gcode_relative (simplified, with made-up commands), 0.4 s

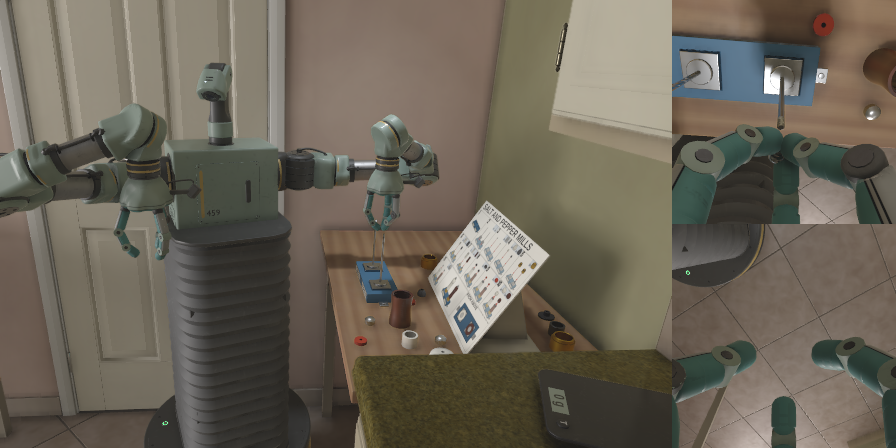R 355 -215 234, -1 0 -100, 82 -58 -1, 43, tips 0 -30 146, 26 15 146, -26 15 147. L 301 356 204, 0 0 -100, 97 26 0, 4, tips 0 6 145, 10 -4 146, -12 -5 146. Base. Camera 1303 -266 605, -85 41 -33, 42 91 4

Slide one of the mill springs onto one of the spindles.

T1 G91 G1 X0.0 Y0.0 Z0.0 A0.0 B0.0 C0.0 S43.6
T2 G91 G1 X2.2 Y7.1 Z-4.3 A0.0 B0.0 C0.0 S0.0
T2 M100 (thumb) 0.0 1.4 0.3
T2 M100 (index) -0.3 -0.1 -1.7
T2 M100 (middle) 0.1 1.2 -1.0
